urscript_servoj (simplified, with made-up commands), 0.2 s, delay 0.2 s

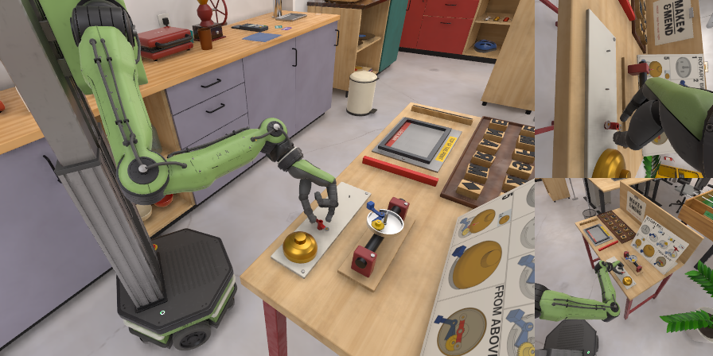R joints -8 52 107 -79 23, 409 -537 903, -22 -61 -76, 94 -34 0, 11, tips 15 29 124, 15 65 126, 6 44 74, -10 40 66. Torso joints 738. Base. Camera 123 -966 1416, 28 74 -61, 92 -39 -5
servoj([-0.1434, 0.9015, 1.8675, -1.3787, 0.4037])
rq_move(227)
set_thumb([0.015, 0.029, 0.124])
set_index([0.015, 0.065, 0.126])
set_middle([0.006, 0.044, 0.074])
set_ring([-0.010, 0.040, 0.066])
set_torso([0.738])
set_base([0.000, 0.000, 0.0000])

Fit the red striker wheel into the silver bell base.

servoj([-0.1842, 0.9111, 1.8591, -1.2993, 0.4009])
set_index([0.015, 0.064, 0.126])
set_ring([-0.010, 0.040, 0.065])
set_base([0.000, 0.000, 0.0004])
